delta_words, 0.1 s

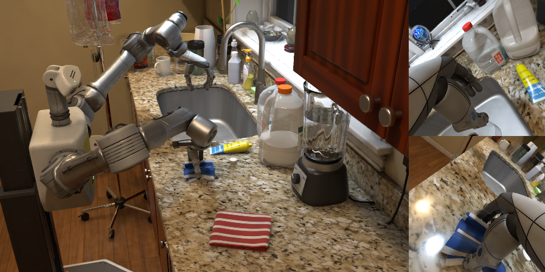R -54 798 1361, 0 100 4, -15 -4 99, 73, tips 12 9 136, 25 99 138, 6 97 137, -11 94 133. L -35 597 1632, 2 100 0, -99 2 -16, 40, tips 14 -23 134, 25 -79 135, 6 -79 135, -11 -79 131. Camera 1730, -1 44 90, 100 3 0

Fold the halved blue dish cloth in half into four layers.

R right 1 down 3 near 4 tipaway 0 open 31t497476495i500513497m500515498r500517499 L right 1 near 1 tipaway 0 open 1t500500499i499499500m501500500r500501500
